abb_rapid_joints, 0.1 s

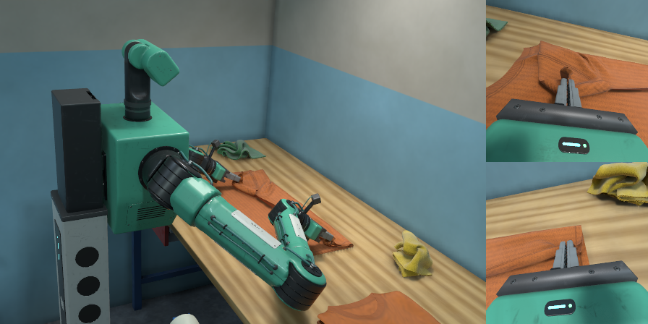R joints 50 53 -73 125 6 -72 77, 607 -224 835, 85 -1 -52, 0 -100 2, 3. L joints 39 65 -69 139 -4 -72 82, 520 262 847, 89 0 -46, 0 -100 0, 3. Torso joints 550. Base. Camera -392 -1460 1696, 44 82 -37, 89 -45 6
T_ROB_R: MoveAbsJ [50.4,53.2,-72.6,124.6,6.0,-71.7,76.8], vmax, fine, tool0;
T_ROB_R: g_MoveTo 3.0;
T_ROB_L: MoveAbsJ [38.6,64.9,-68.6,138.6,-4.5,-71.5,82.4], vmax, fine, tool0;
T_ROB_L: g_MoveTo 3.2;
Set_torso [550.5];
Set_base [0.0,0.0,0.0];

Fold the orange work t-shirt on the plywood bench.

T_ROB_R: MoveAbsJ [50.1,53.6,-72.6,125.3,7.6,-72.3,76.4], vmax, fine, tool0;
T_ROB_R: g_MoveTo 0.0;
T_ROB_L: MoveAbsJ [38.5,65.2,-68.7,139.6,-1.4,-72.6,81.6], vmax, fine, tool0;
T_ROB_L: g_MoveTo 1.1;
